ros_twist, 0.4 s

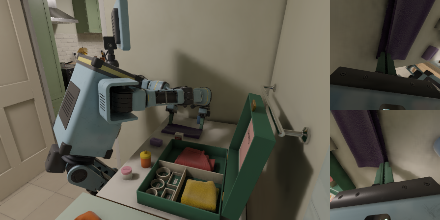R 605 -217 826, -35 -23 -91, 75 51 -42, 2. L 476 -45 830, -37 -26 -89, -73 -51 45, 3. Base. Camera -239 -1013 1389, 53 77 -36, 82 -57 0

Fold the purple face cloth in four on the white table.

right_twist: {linear: {x: 0.001, y: 0.000, z: -0.002}, angular: {x: 0.00, y: 0.00, z: 0.00}}
right_gripper: {position: 0.000}
left_twist: {linear: {x: 0.001, y: 0.000, z: -0.003}, angular: {x: 0.00, y: 0.01, z: 0.00}}
left_gripper: {position: 0.005}
cmd_vel: {linear: {x: 0.000, y: 0.000}, angular: {z: 0.000}}
